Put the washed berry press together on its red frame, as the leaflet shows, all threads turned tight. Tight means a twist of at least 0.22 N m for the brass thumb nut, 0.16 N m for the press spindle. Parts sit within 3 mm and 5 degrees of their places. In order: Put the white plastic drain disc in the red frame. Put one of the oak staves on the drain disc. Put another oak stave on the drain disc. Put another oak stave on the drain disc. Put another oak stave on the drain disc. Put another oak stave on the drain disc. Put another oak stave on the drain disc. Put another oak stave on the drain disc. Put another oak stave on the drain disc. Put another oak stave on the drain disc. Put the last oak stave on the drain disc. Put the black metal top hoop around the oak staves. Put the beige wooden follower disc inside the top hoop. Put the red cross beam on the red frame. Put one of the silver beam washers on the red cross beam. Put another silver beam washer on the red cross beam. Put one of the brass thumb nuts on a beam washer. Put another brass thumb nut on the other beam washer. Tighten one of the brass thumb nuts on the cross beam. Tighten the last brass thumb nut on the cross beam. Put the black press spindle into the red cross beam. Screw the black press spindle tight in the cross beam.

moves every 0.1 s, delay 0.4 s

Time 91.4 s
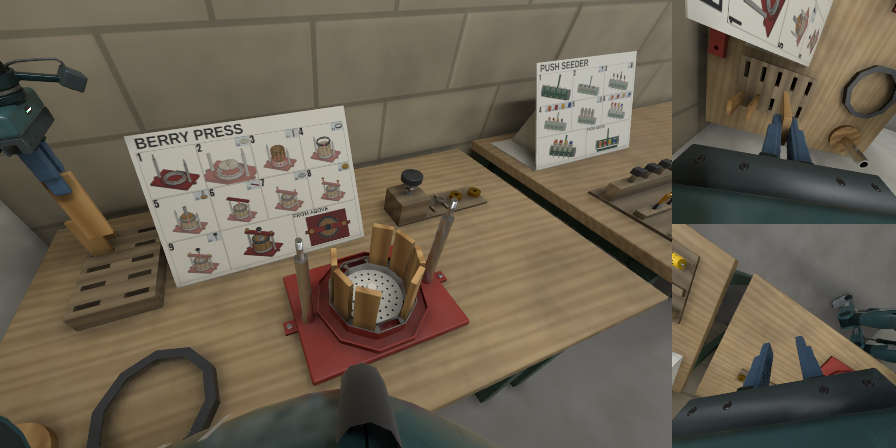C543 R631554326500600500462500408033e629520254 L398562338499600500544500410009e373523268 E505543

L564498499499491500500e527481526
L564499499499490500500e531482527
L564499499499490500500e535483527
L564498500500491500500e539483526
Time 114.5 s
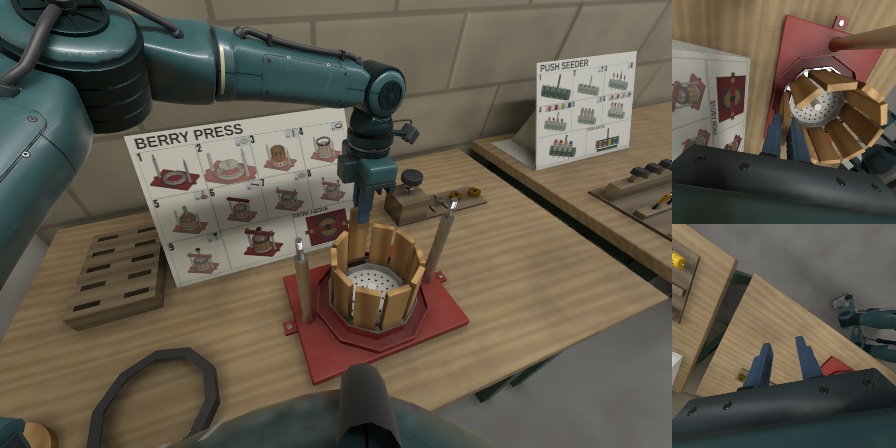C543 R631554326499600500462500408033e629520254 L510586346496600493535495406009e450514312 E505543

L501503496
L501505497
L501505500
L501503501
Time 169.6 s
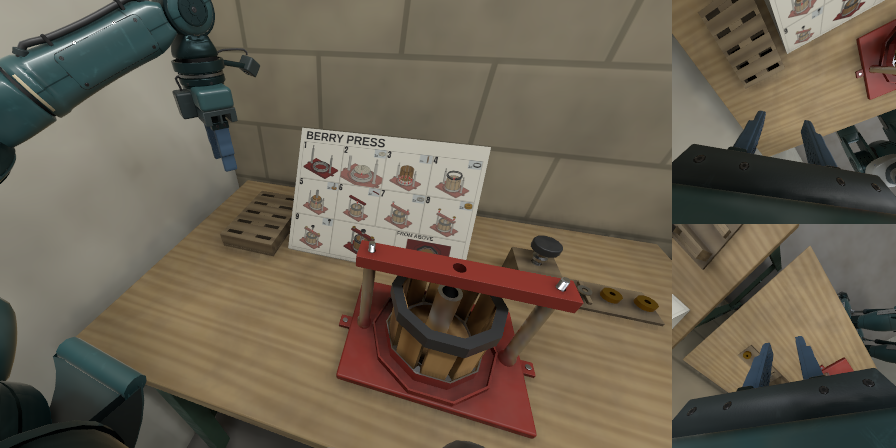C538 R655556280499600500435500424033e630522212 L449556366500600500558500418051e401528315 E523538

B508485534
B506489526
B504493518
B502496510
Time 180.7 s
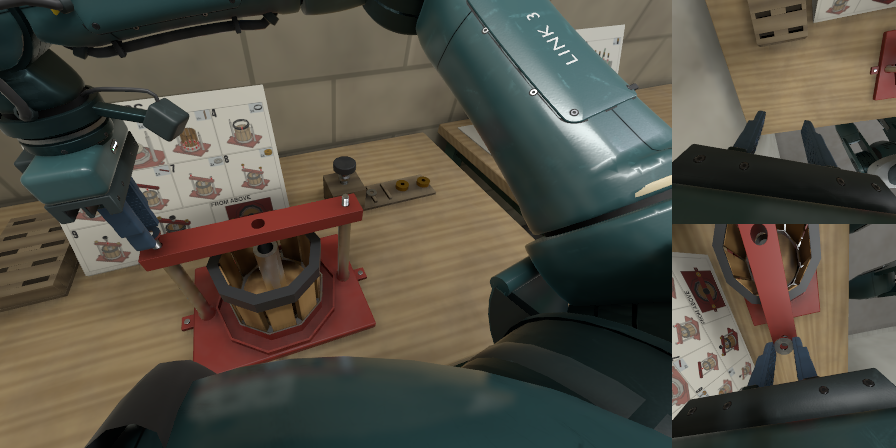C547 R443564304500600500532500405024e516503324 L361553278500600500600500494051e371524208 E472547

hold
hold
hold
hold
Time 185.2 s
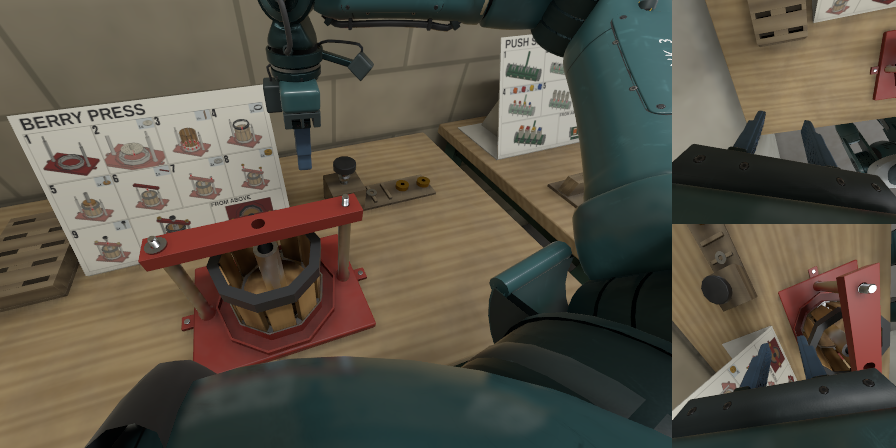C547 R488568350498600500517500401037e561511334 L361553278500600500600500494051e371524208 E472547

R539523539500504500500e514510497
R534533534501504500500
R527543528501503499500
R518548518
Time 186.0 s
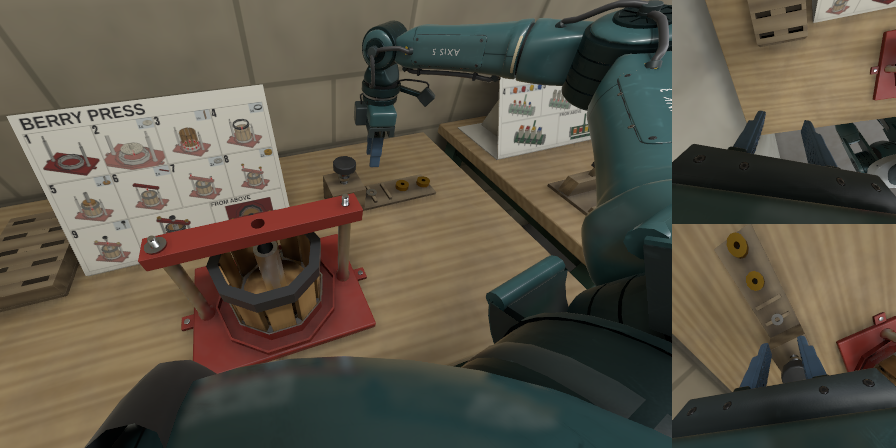C547 R520592383500600499506499400037e576525333 L361553277500600500600500494051e371524208 E472547

R500503499
hold
hold
R499511500500500500495
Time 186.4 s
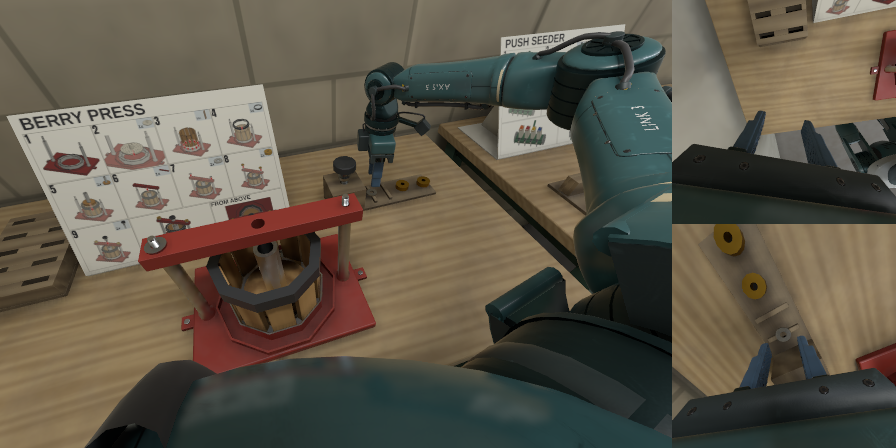C547 R522606384500600500505500400037e575532335 L361553278500600500600500494051e371524208 E472547

R499522500
R500523500
R500517501
R500510500
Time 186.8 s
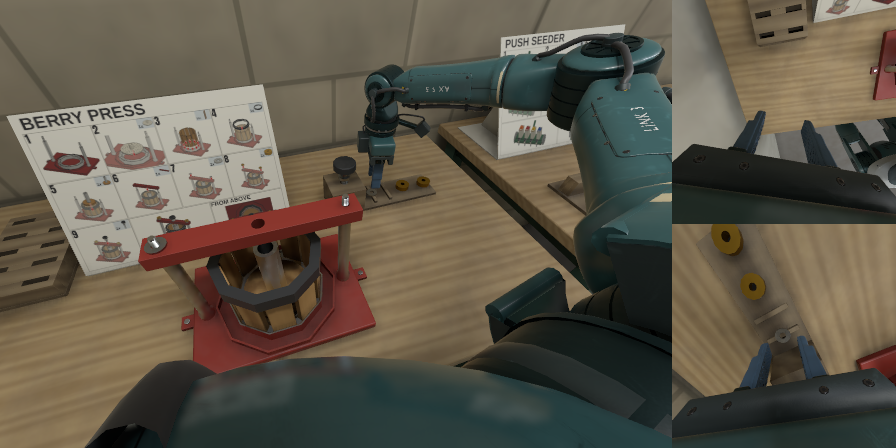C547 R522607384500600500505500400037e575532335 L361553278500600500600500494051e371524208 E472547

hold
hold
hold
hold
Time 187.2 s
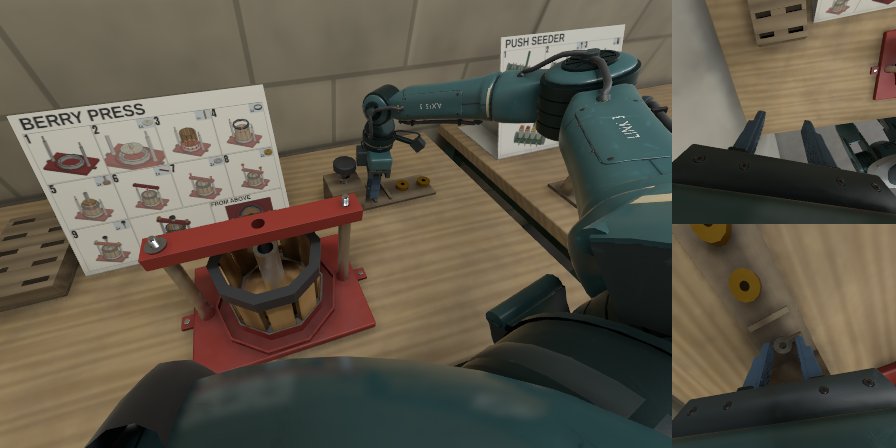C547 R522616384500600500505500400032e574536335 L361553278500600500600500494051e371524208 E472547

R500501501
R500503501
R500505500
R500500500
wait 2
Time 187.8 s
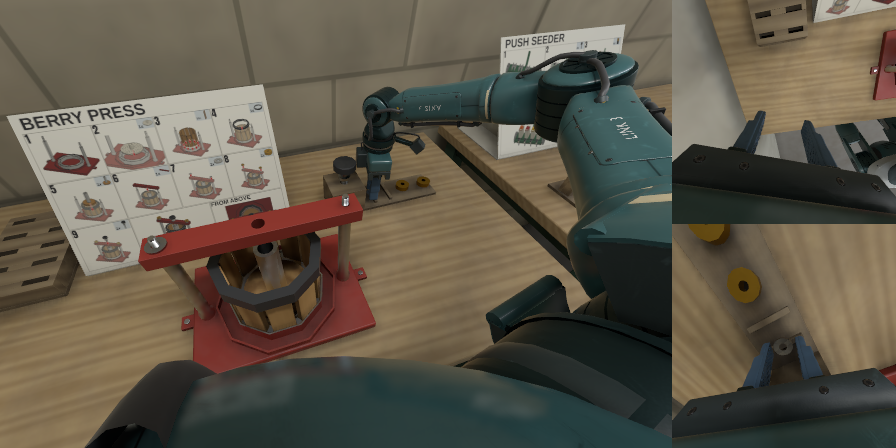C547 R522617384500600500505500400032e573536335 L361553278500600500600500494051e371524208 E472547

hold
hold
hold
R500500500500500500481
hold
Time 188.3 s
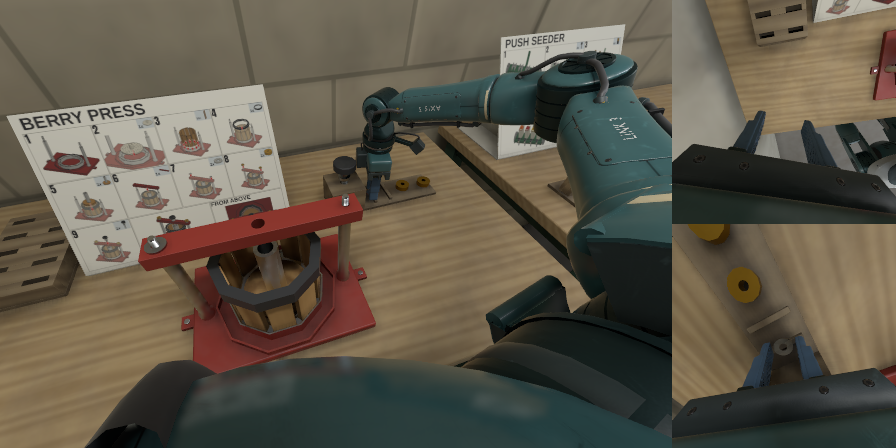C547 R522617384500600500505500400032e573536336 L361553278500600500600500494051e371524208 E472547

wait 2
R500499500
R500489500
R500476499
R498462494
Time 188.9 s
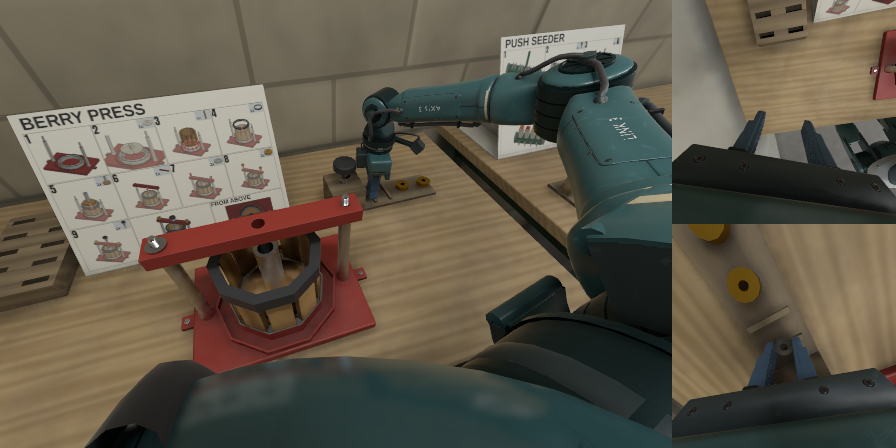C547 R522617384500600500505500400024e573536336 L361553278500600500600500494051e371524208 E472547

R496452487
R493452474
R490458461499500500500
R488462455
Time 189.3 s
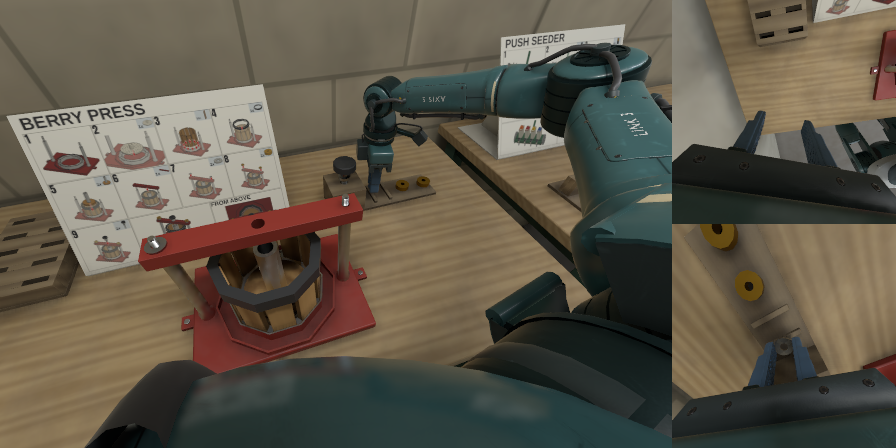C547 R522609384500600500505500400024e575534335 L361553278500600500600500494051e371524208 E472547

R488464453e510484492
R487465452
R487465451
R487465451
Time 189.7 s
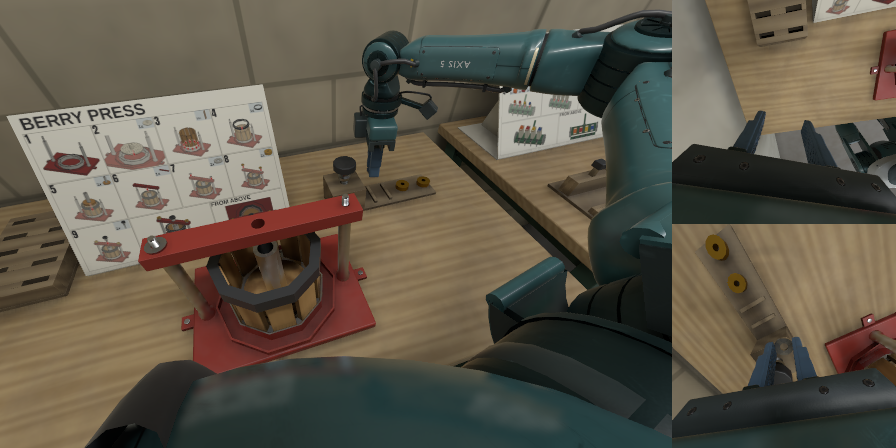C547 R518589371499600501505501400024e581527331 L361553278500600500600500494051e371524208 E472547

R487466451
R487473451
R487481453e493484499
R490490463e494486499
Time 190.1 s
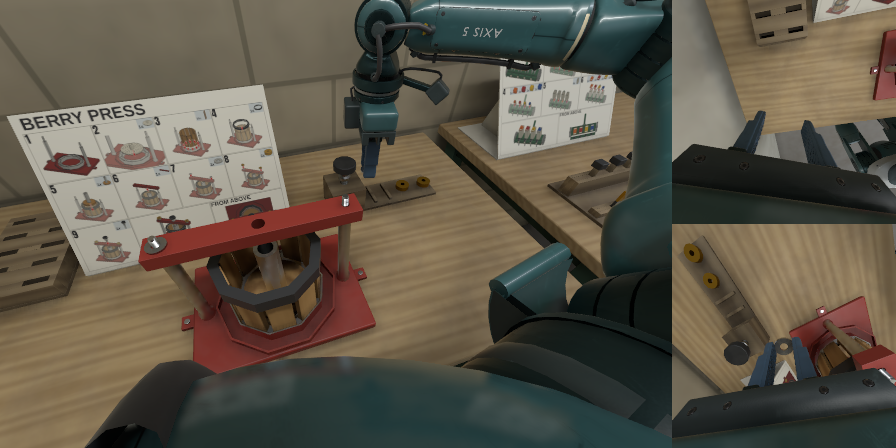C547 R513573350500600501505501400024e585521328 L361553278500600500600500494051e371524208 E472547

R493496475
R496499488498500501500
R498500496
hold
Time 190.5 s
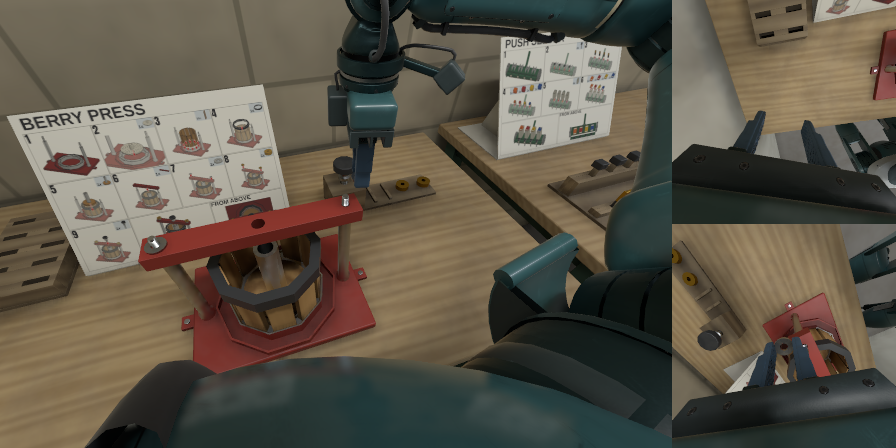C547 R508562329500600501505501400024e583514327 L361553278500600500600500494051e371524208 E472547

hold
hold
R498501500
R496502500501500500500
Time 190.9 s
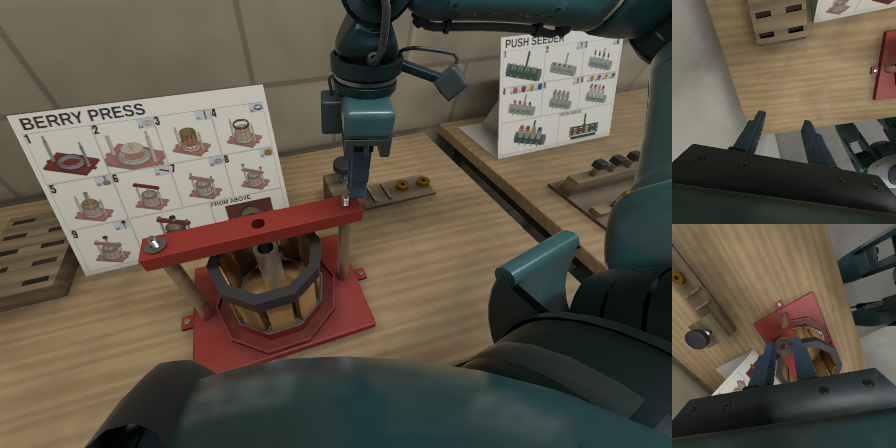C547 R506562324499600499505499400024e582512327 L361553278500600500600500494051e371524208 E472547

R495502500
R495502499
R495502499
R495502500
R496502500
R498502500
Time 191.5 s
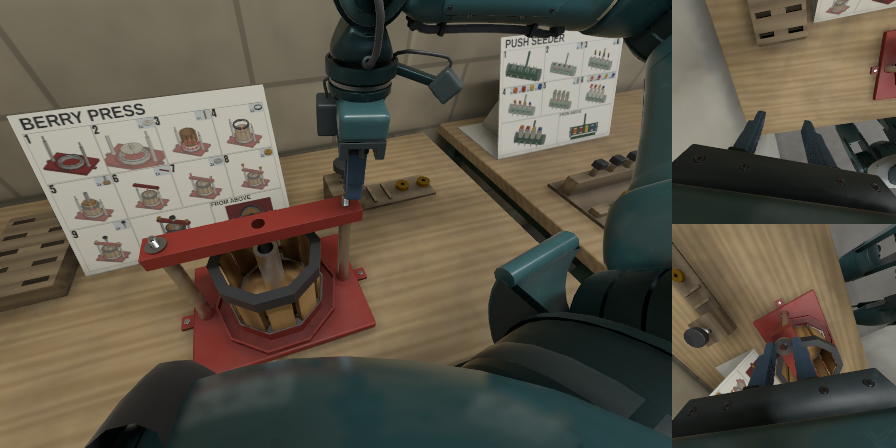C547 R505562324499600500505500400024e581512328 L361553278500600500600500494051e371524208 E472547

R500502500
hold
R500502500
R500504500
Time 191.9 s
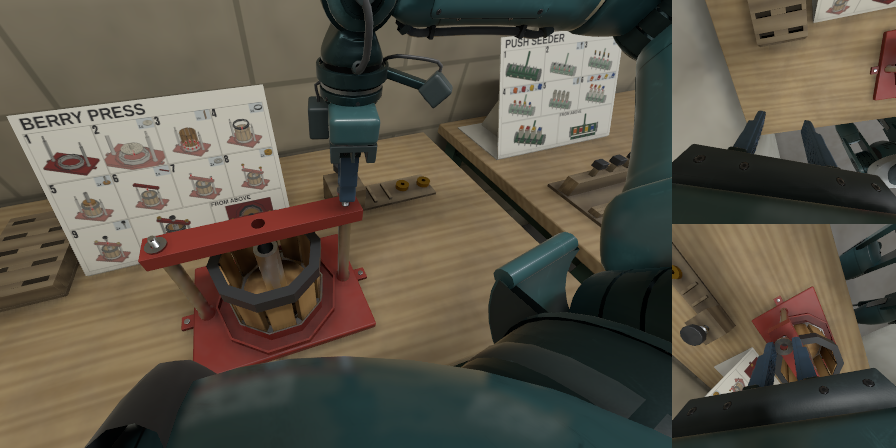C547 R503563324499600500505500400024e579511329 L361553278500600500600500494051e371524208 E472547

R500506500
R500506500
R500506500
R500506500
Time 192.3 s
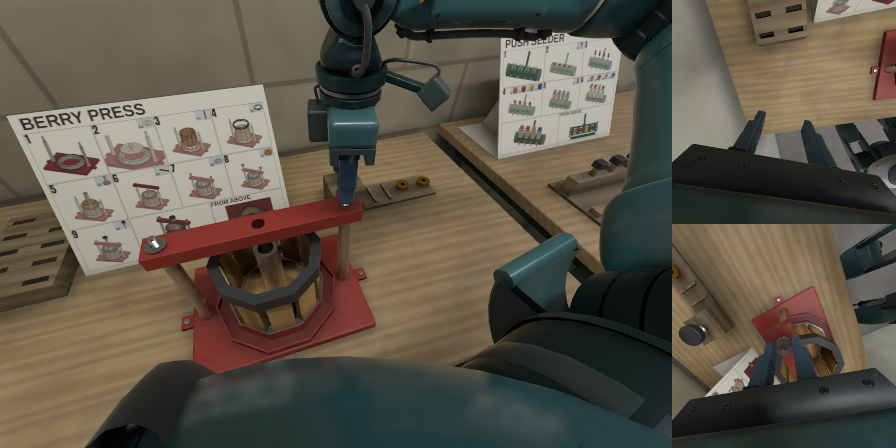C547 R503564324499600500505500400024e579512329 L361553278500600500600500494051e371524208 E472547

R500505500
R500505500
R500504500
hold
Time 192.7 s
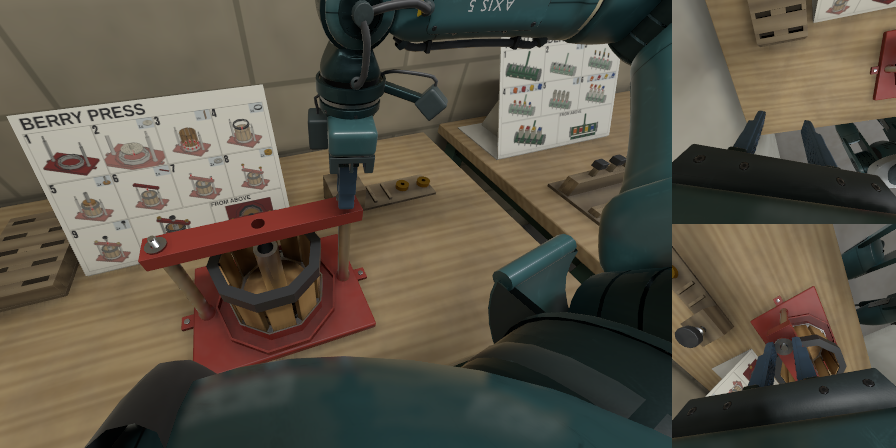C547 R503567324499600500505500400024e578513329 L361553278500600500600500494051e371524208 E472547

hold
R500501500500500500518
hold
hold
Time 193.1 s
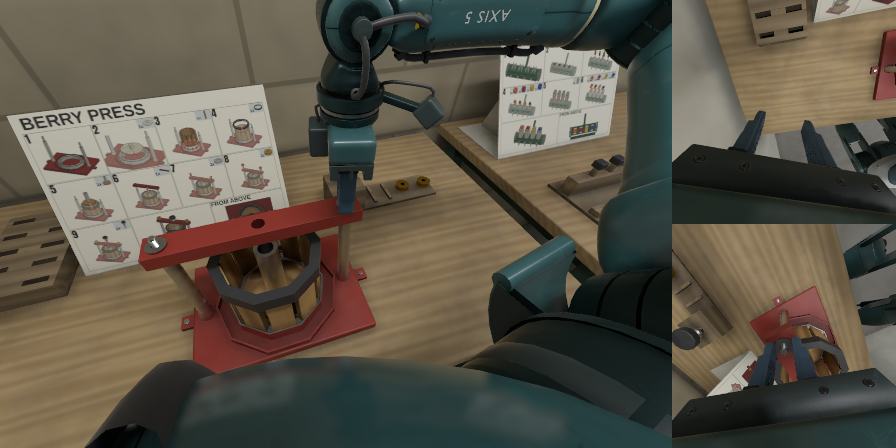C547 R503569324499600500505500400024e578513329 L361553278500600500600500494051e371524208 E472547

hold
R500498499
R500486500
R502473504
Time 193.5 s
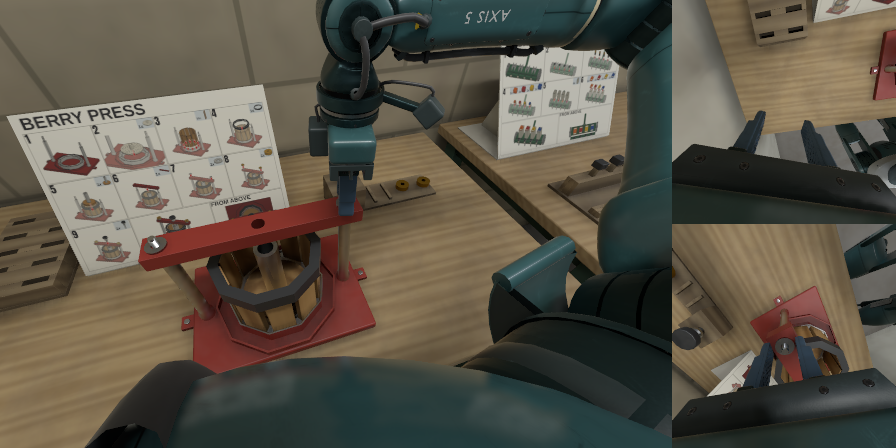C547 R503569324499600500505500400037e578513329 L361553278500600500600500494051e371524208 E472547

R510469517
R518476530
R524498541e519508493
R527520546
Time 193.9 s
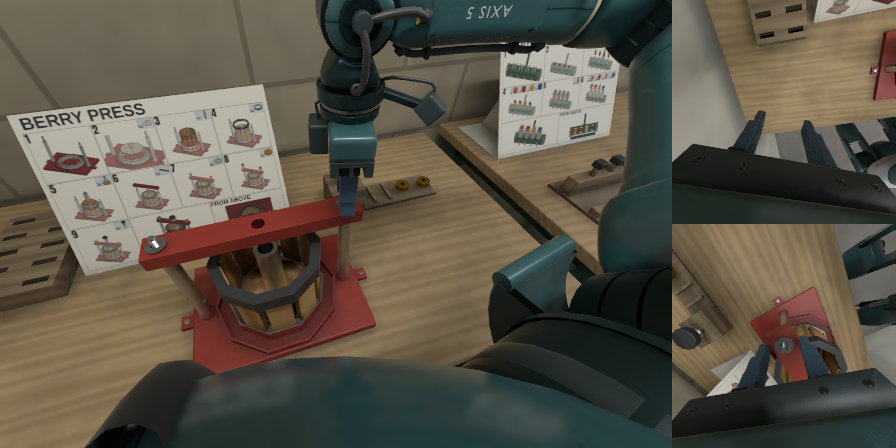C547 R503566324499600500505500400042e579513329 L361553277500600500600500494051e371524208 E472547

R526533545
R525539544500500499500
R525541543
R525541543
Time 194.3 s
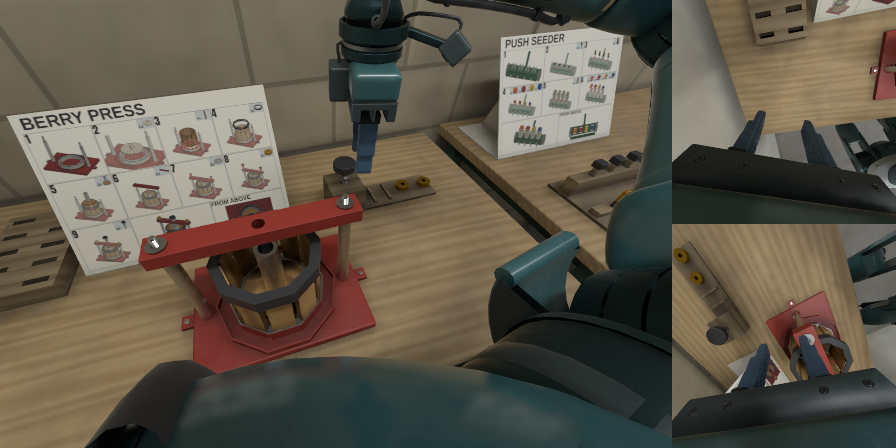C547 R510558336499600499505500400042e584513326 L361553278500600500600500494051e371524208 E472547

R525541543
R525540543
R525541543e494508505
R524540543e490510508
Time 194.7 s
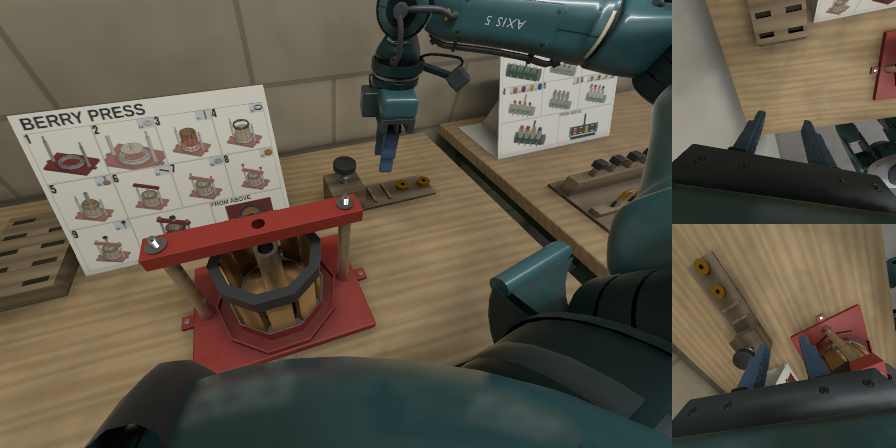C547 R521574356499600499505499400042e590522326 L361553278500600500600500494051e371524208 E472547

R522537540502499499500e488513509
R520536535e486511509
R514528525501500500500
R507518515
